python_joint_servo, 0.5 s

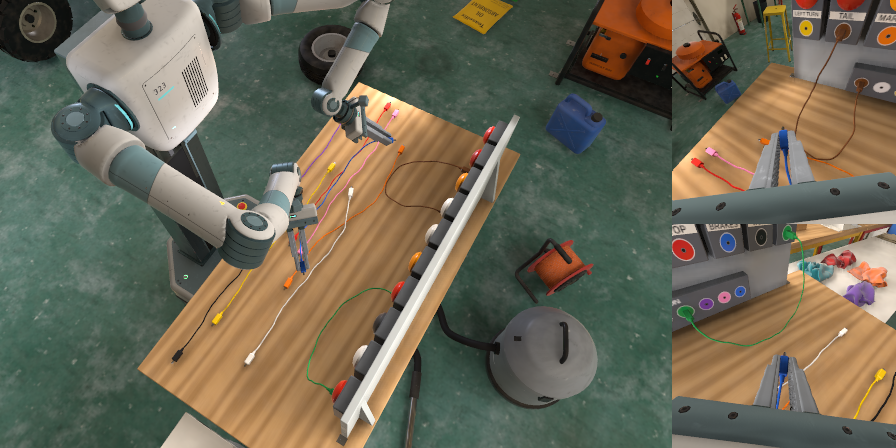R joints 84 4 -127 113 -124 102 -13, 520 -112 135, 48 -52 -71, -73 -68 0, 14. L joints 86 51 -133 134 -162 92 -44, 517 379 159, 59 40 -71, 56 -83 0, 14. Torso joints 876. Base. Camera 911 -521 1446, -26 38 -89, 85 53 -2
right.servo_j([1.465, 0.068, -2.225, 1.970, -2.170, 1.788, -0.227])
right.gripper.move(0.014)
left.servo_j([1.495, 0.892, -2.323, 2.331, -2.826, 1.606, -0.760])
left.gripper.move(0.014)
torso.move(0.876)
base.move(0.000, 0.000, 0.000)

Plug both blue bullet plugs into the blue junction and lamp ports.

right.servo_j([1.549, 0.210, -2.348, 1.989, -2.471, 1.528, -0.531])
right.gripper.move(0.000)
left.servo_j([1.480, 0.633, -2.157, 2.256, -2.713, 1.632, -0.874])
left.gripper.move(0.000)
